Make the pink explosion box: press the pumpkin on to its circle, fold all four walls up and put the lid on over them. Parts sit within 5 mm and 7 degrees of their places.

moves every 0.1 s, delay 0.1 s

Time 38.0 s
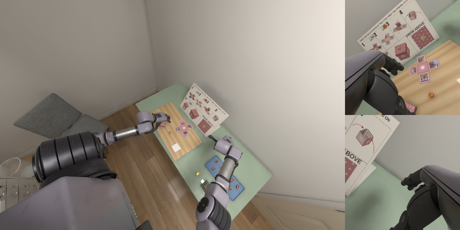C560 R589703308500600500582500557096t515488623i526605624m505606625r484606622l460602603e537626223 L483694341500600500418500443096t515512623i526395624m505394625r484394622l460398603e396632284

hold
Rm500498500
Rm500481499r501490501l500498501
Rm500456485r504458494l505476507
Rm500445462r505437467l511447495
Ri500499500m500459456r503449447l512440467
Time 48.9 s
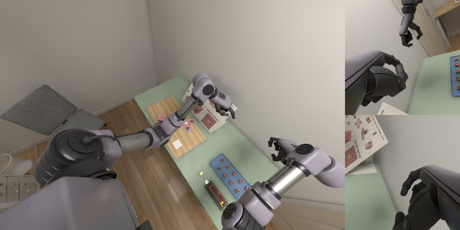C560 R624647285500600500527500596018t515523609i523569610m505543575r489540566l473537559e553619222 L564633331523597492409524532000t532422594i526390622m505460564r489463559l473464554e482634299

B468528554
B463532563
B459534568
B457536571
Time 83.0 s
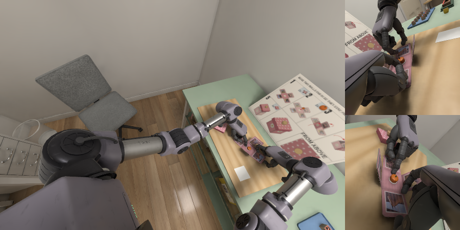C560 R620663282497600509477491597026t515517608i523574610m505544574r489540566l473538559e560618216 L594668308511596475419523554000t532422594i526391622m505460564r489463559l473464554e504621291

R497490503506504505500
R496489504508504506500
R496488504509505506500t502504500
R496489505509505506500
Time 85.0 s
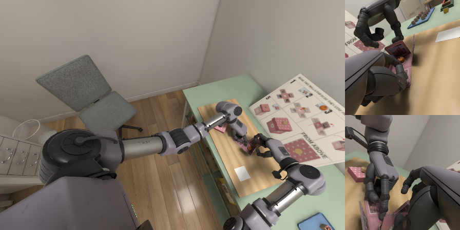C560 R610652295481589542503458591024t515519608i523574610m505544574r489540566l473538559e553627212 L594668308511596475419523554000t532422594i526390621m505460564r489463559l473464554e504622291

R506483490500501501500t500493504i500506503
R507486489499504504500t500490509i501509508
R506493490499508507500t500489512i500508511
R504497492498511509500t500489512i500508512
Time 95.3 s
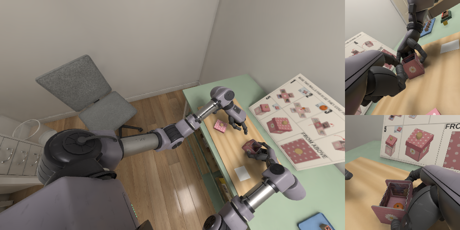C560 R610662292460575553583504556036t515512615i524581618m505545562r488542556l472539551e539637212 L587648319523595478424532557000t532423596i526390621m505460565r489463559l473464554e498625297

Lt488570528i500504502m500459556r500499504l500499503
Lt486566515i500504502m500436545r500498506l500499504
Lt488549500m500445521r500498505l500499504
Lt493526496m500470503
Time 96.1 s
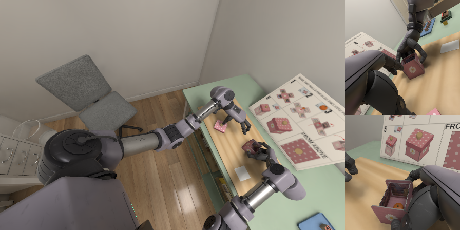C560 R610662292460575553583504556036t515512615i524581618m505545562r488542556l472539551e539637212 L587648319523595478424532557096t515512623i526394624m505394625r489460566l473463559e498625297

L493499504501496503500t500492501i499510501m500508500
L492499505501495503500t500490501i499512500m500511500
L491500506502495503500t500490500i499510500m500511500
L491500506501495504500t500490500i499510500m500511500
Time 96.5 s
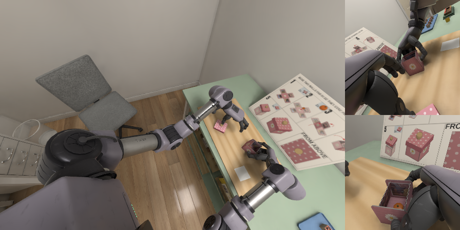C560 R610662292460575553583504556036t515512615i524581618m505545562r488542556l472539551e539637212 L584648321520596481420528553083t515503624i525407625m505403625r489460566l473463560e496627297

L491499506501494504500t500489500i499510500m500511500
L491499506501494504500t500489500i499511500m500511500
L491500505501495504500t500489500i499511500m500511500
L492499506502495504500t500489500i499506500m500511500
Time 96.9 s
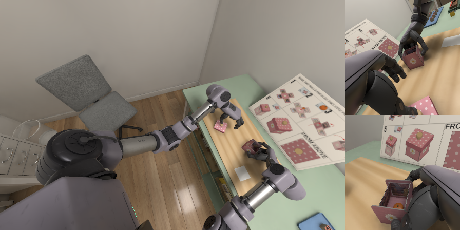C560 R610662292460575553583504556036t515513615i524581618m505545562r488542556l472539551e539637212 L580648324516597484414522547056t515489624i524420625m505418625r489460566l473463560e494629296

L492499506502495503500t500491500i500505500m500505500
L492500505501495503500t500497500i500504500m500505500
L492500505501495504500t500497500
L493499505501496503500t500491498i500505499m500505499l500500499
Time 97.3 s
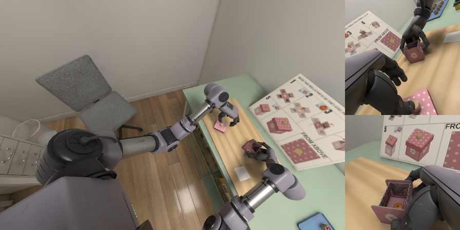C560 R610662292460575553583504556036t515512615i524581618m505545562r488542556l472539551e539637212 L576647326512598487410517540039t516480624i523427625m505426625r489460566l473463560e493631295

L495499504501497502500t499500500i500501500m500501500l500499500
L497500502t500495500i500503500m500502500
Lt500503501i500498501m500499501l500500501
hold
Li500498500
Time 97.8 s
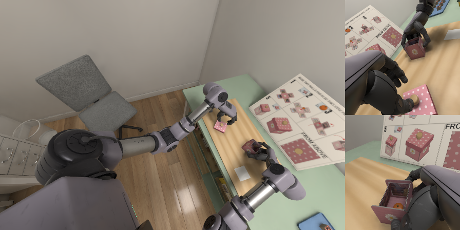C560 R610662292460575553583504556036t515512615i524581618m505545562r488542556l472539551e539637212 L574647328510599489408514537034t515477624i523428626m505429625r489460566l473462560e492631295

L500502500m500499500
L500509500
L499517500
L499518500
L499514500500499500500
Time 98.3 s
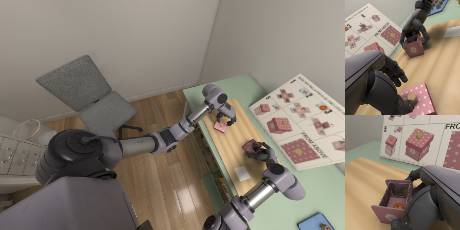C560 R610662292460575553583504556036t515512615i524581618m505545562r488542556l472539551e539637212 L574651328510599488408514537035t515478625i523428625m505428625r489460566l473462560e491632295

L500512500
L500511499
L500506499
L499502500
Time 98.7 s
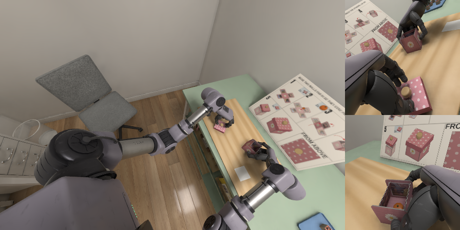C560 R610662292460575553583504556036t515512615i524581618m505545562r488542556l472539551e539637212 L574657328510599488408514536035t515478625i523428625m505428625r489460566l473462560e490633294

hold
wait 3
Lt500496500i500503500m500504500
Lt500495500i500505500m500505500
Lt500495500m500505500
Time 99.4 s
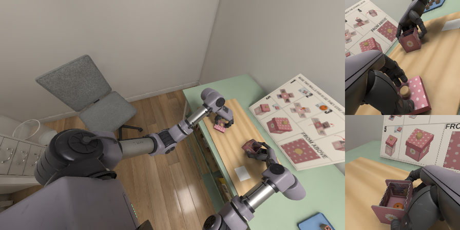C560 R610662292460575553583504556036t515512615i524581618m505545562r488542556l472539551e539637212 L574657328510599489408514536034t515478625i523428625m505428625r489460566l473462560e490634294

Lt500495500i500505500m500505500
Lt500496500i500505500m500505500
Lt500496500i500505500m500505500
Lt500496500i500505500m500505500
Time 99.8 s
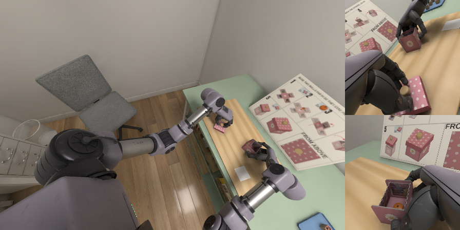C560 R610662292460575553583504556036t515512615i524581618m505545562r488542556l472539551e539637212 L574657328510599489408514536021t515471625i522435625m505435625r489460566l473462560e490634294

Lt500495500i500505500m500505500
Lt500495500i499505500m500505500
Lt500498499i500502499m500501499
Lt500492497i500504498m500503498r500500499l500500499
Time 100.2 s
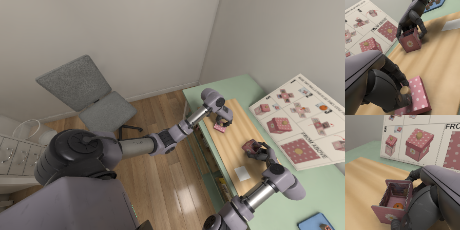C560 R610662292460575553583504556036t515512615i524581618m505545562r488542556l472539551e539637212 L574657328510599489408514536013t515468625i522439626m505440626r489460566l473462560e490634294

Rt500508499i500492500r500501500l500501500 Lt501485495i499507497m500506497r500500497l500500497
Lt502482494i499509497m500508496
Lr500500497l500500497
Lr500500497l500500498
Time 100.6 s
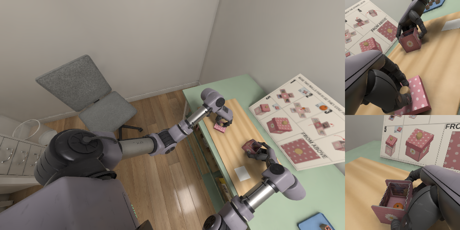C560 R610661292460575553583503556036t515513615i524581619m505545562r488543556l472540551e539637212 L574657328510599489408514536011t515466624i522440625m505441625r489460563l473462557e490634294

Ll500500498
Lr500500497l500500498
hold
Lr500499497l500499498
L500498500
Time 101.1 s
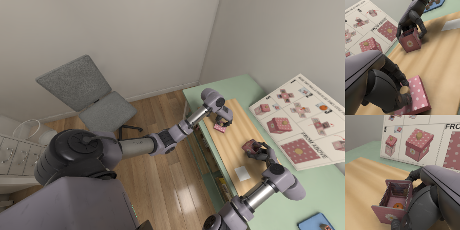C560 R610661292461575553583503556036t515513615i524581619m505545562r488543556l472540551e539637212 L574657328510599489408514536011t515466624i522440625m505441625r489460559l473462554e490634294

L500494500
L500484500500502500500m500507497r500499499l500499498
L500472500500504500500
L505464497500506500500
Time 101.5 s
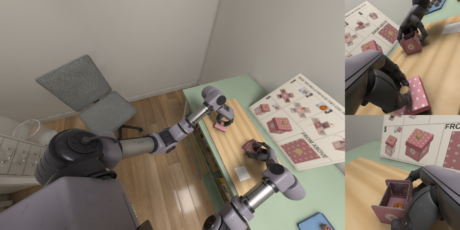C560 R610661292461575554583503556035t515513615i524581619m505545562r488543556l472540551e539637212 L574652328510599488409514538011t515466624i522440625m505441625r488459557l473461552e491633294

L511462489499508500500r500498499l500499499
L521472479499509500500
L531487469500509500500
L537498462500509501500
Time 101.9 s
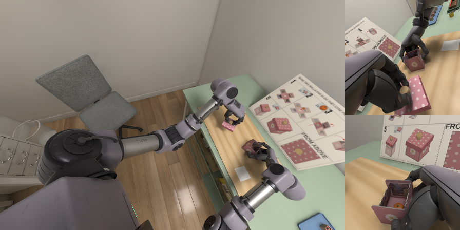C560 R610661292461575553583503556035t515513615i524581619m505545562r488543556l472540551e539637212 L581639321509599487414514549011t515466624i522440625m505441625r488457556l472460551e499625295

L538501460500509500500
L538500461500508500500
L538501462500508500500
L534502466500508499500
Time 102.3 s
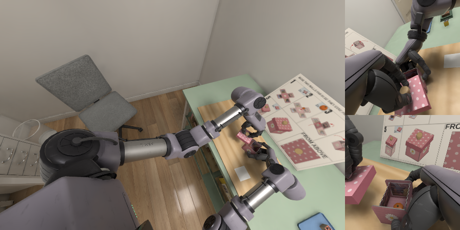C560 R610661292461575553583503556035t515513615i524581619m505545562r488543556l472540551e539637212 L598639304506599485421513560011t515466624i522440625m505441625r488457556l472460551e511615286

L527503472500506499500
L518503482501503499500
L507502493501501499500
L501501499
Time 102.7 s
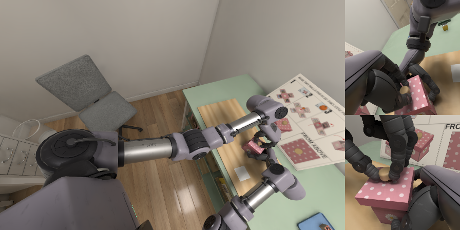C560 R610661292461575553583503556035t515513615i524581619m505545562r488543556l472540551e538637212 L608640293505599486426513566011t515466624i522440625m505441625r488457556l472460551e518604282

hold
hold
L501505500
L501509500
L500511500
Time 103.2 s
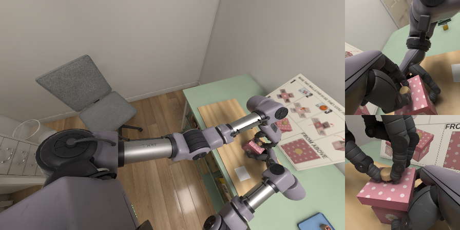C560 R610661292460575554583503556035t515513615i524581619m505545562r488543556l472540551e539637212 L608641293506599486426514566011t515466624i522440625m505441625r488457556l472460551e519604282

L500512499
L500512499500499500500
L500510500
L500506500
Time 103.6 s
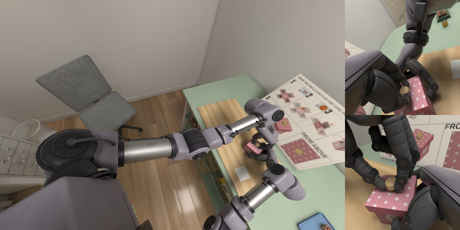C560 R610661292460575554583503556035t515513615i524581619m505545562r488543556l472540551e539637212 L608646293505599486426514566011t515466624i522440625m505441625r488457556l472460551e518604283

hold
hold
R500501499t500506499i500493499 Lt502487496i499507498m500505498
R501501498t500502500i500498500 Lt501496499i500502499m500502499
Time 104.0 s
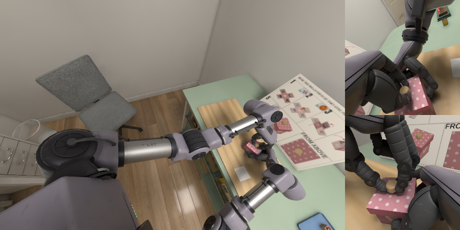C560 R610662292460574554582504556035t515513615i524581619m505545563r488543556l472540551e539637212 L609647293506599486426514566011t515466624i522440625m505441625r488457556l472460551e518605283

R502501496t500500501i500500501 L499501500t500501500i500499500m500499500
R504501494t500499501i500501501
R505500493t499499502i500500502 Lt500501500
R507498491t500499503i500500503 L500500500t500501500i500499500m500499500
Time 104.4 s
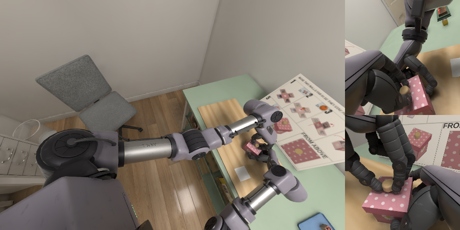C560 R611662290460575553583504556038t515511616i524584620m505545562r488543556l472540551e540637211 L608647293506599486426514566014t515468624i522438625m505439625r488457556l472460551e518605282

R511495485t500497505i500502505 L500499500t500503500i500497500m500497500
R515491479t500493507i501507505m500499503r500499503l500499502 L500496500t500507500i501493500m500492500r500501503l500501502
R516483474t500491505i501509503m500498507r500499505l500499504 L500489499t500510500i501490500m500489500r500501505l500501504
R515476473t500493503i500506501m500498508r500499505l500499504 L500482500t500510500i501491500m500490500r500501505l500501505
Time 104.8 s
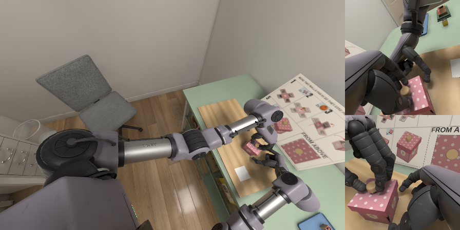C560 R616659282460575553583504556046t515506623i524589626m505544564r488542558l472540552e544637206 L608645293506599486426514565024t515473624i522433625m505434625r488457557l472461552e518605283

R513472473t500496501m500499507r500499505l500499505 L497479503r500501505l500501505
R510470474t500498500i500500499m500500505r500499504 L493479506r500501504l500501504
R508472477m500501503r500498504l500499503 L485481511r500502504l500501503
R506479482t500499500l500499502 L479483516
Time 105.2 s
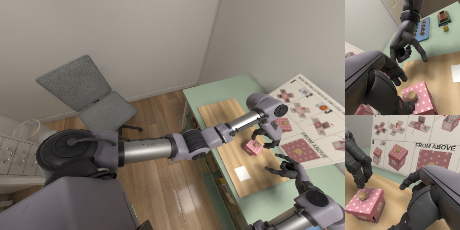C560 R621646270461575553583503556052t515500625i525593626m505543573r489541564l473538558e550637198 L606636295506599486426514565040t515481624i523426625m505426625r489459563l473462558e518605282

R503488490 L474484520r500501502
R501496498 L475485520l500500501
L478487517
L484490513
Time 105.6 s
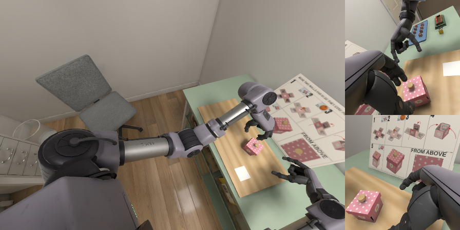C560 R623642267460575553583504556054t515499625i525593625m505544574r489540566l473538559e553636194 L595629303506599486426514565040t515481624i523426625m505426625r489460566l473462559e514611286

L491495507
L497499502
hold
hold
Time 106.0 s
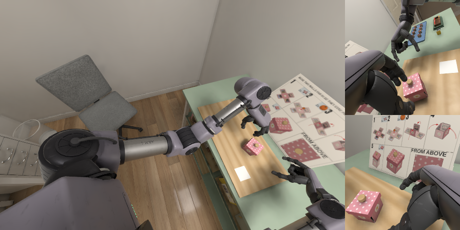C560 R623642267460575553583504556054t515499625i525593625m505544574r489540566l473538559e553636194 L592627306506599486426514565040t515481624i523426625m505426625r489460566l473462560e512612288

hold
hold
hold
hold
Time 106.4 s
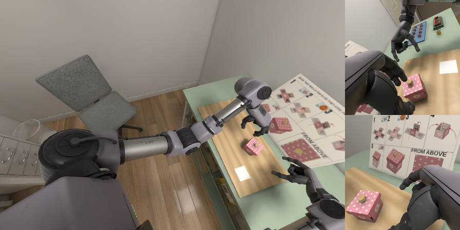C560 R623642267460575553583504556054t515499625i525593625m505544574r489540566l473538559e553636194 L592627306506599486426514566040t515481624i523426625m505426625r489460566l473462560e513612288

hold
hold
hold
hold
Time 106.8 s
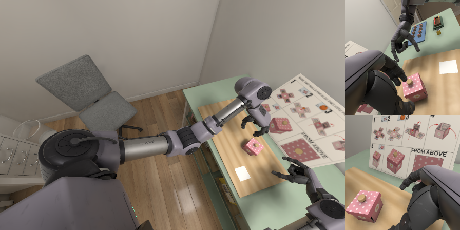C560 R623642267460575553583504556054t515499625i525593625m505544574r489540566l473538559e553636194 L592627306506599486426514566040t515481624i523426625m505426625r489460566l473462560e513612288

done
